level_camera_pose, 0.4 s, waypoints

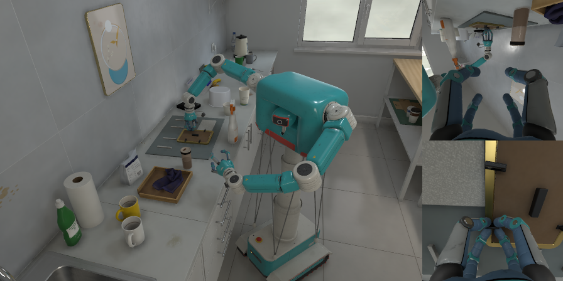R -177 971 1727, 0 100 0, -83 0 -56, 12, tips 0 -13 121, 12 0 122, 0 13 121, -12 0 121. L -10 837 1191, -37 0 93, -66 71 -26, 60, tips 0 37 123, 37 0 123, 0 -37 123, -37 0 123. Base. Camera 1852, -3 53 85, 100 5 0
R456743682500600500417500444012t500500500i500500500m500500500r500500500 L497709548463500593434571474060t500500500i500500500m500500500r500500500 B500500500

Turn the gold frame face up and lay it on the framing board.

R456740681500600500418500443039t500486502i515500502m500514501r485500502 L498709548463500593434571474060
